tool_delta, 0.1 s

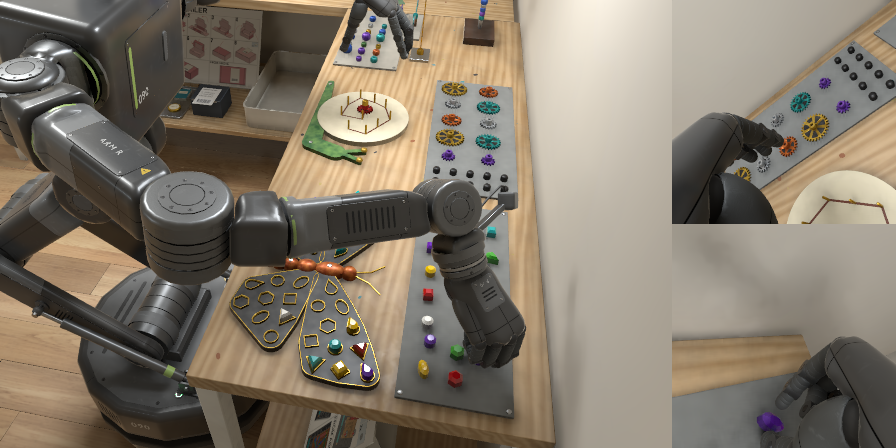R 204 656 432, 0 100 0, 57 0 -82, 10, tips 15 29 125, 15 65 125, 6 43 74, -10 40 66, -22 39 60. L 74 506 1013, 0 100 0, -98 0 20, 96, tips 15 12 123, 21 -106 124, 4 -106 125, -13 -107 122, -28 -104 102. Base. Camera 1467, 0 69 72, 100 0 0

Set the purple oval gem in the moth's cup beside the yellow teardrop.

R500500509500500500499t500500500i500500500m500500500r500500500l500500500 L500500500 B500500500
